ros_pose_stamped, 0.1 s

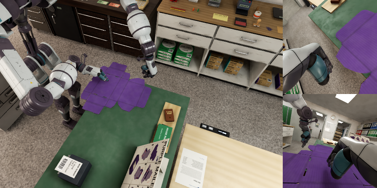R 501 15 879, 57 18 -80, 81 -27 51, 0, tips 29 54 100, 26 59 154, 9 54 93. L 736 200 832, -45 4 -89, -88 16 45, 0, tips 30 -54 100, 26 -59 153, 8 -55 93. Base. Camera 1019 -703 1879, -19 56 -81, 93 36 3
right_pose: {position: {x: 0.5015, y: 0.0153, z: 0.8794}, orientation: {x: 0.743, y: 0.592, z: 0.292, w: 0.113}}
right_gripper: {position: 0.0000}
right_thumb: {thumb_x: 0.0294, thumb_y: 0.0541, thumb_z: 0.0999}
right_index: {index_x: 0.0259, index_y: 0.0594, index_z: 0.1535}
right_middle: {middle_x: 0.0089, middle_y: 0.0545, middle_z: 0.0934}
left_pose: {position: {x: 0.7359, y: 0.1997, z: 0.8321}, orientation: {x: 0.627, y: -0.744, z: -0.165, w: 0.160}}
left_gripper: {position: 0.0000}
left_thumb: {thumb_x: 0.0297, thumb_y: -0.0535, thumb_z: 0.1001}
left_index: {index_x: 0.0260, index_y: -0.0594, index_z: 0.1534}
left_middle: {middle_x: 0.0084, middle_y: -0.0546, middle_z: 0.0935}
base: {forward: 0.0000, left: 0.0000, turn_left: 0.000}

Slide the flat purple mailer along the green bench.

right_pose: {position: {x: 0.5012, y: 0.0150, z: 0.8754}, orientation: {x: 0.743, y: 0.591, z: 0.296, w: 0.112}}
right_thumb: {thumb_x: 0.0303, thumb_y: 0.0548, thumb_z: 0.0993}
right_index: {index_x: 0.0256, index_y: 0.0593, index_z: 0.1539}
right_middle: {middle_x: 0.0081, middle_y: 0.0547, middle_z: 0.0942}
left_pose: {position: {x: 0.7362, y: 0.1953, z: 0.8312}, orientation: {x: 0.628, y: -0.740, z: -0.168, w: 0.169}}
left_thumb: {thumb_x: 0.0298, thumb_y: -0.0545, thumb_z: 0.0995}
left_index: {index_x: 0.0254, index_y: -0.0604, index_z: 0.1534}
left_middle: {middle_x: 0.0084, middle_y: -0.0546, middle_z: 0.0934}
base: {forward: 0.0001, left: 0.0000, turn_left: 0.000}
